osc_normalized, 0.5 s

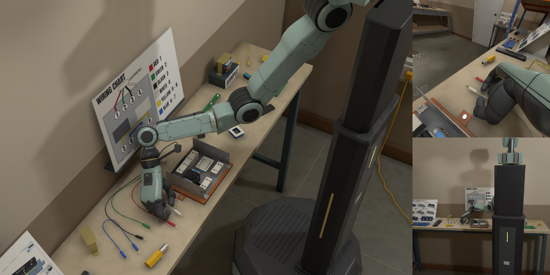R 284 524 1, -40 -15 -91, -34 94 0, 8, tips 22 37 129, 24 76 131, 8 52 90, -13 48 80. Base. Camera -427 1306 1472, 40 -56 -73, -81 -59 0

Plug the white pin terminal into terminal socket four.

[-0.101, -0.014, -0.009, 0.000, 0.000, 0.000, 0.87, 0.000, 0.000, 0.000, 0.000, 0.000, 0.000, 0.000, 0.000, 0.000, 0.000, 0.000, 0.000, 0.000, 0.000, 0.000]
